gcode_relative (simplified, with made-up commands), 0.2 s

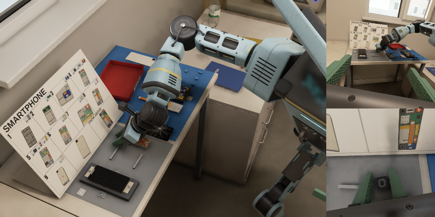R 526 -547 16, 40 -52 -75, -79 -61 0, 29. L 411 107 252, 17 -98 -7, -98 -16 -9, 110. Base. Camera 986 257 1081, -45 -54 -71, -76 65 -1

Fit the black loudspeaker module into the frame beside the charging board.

T1 G91 G1 X-0.7 Y0.7 Z2.9 A0.0 B0.0 C0.0 S29.1
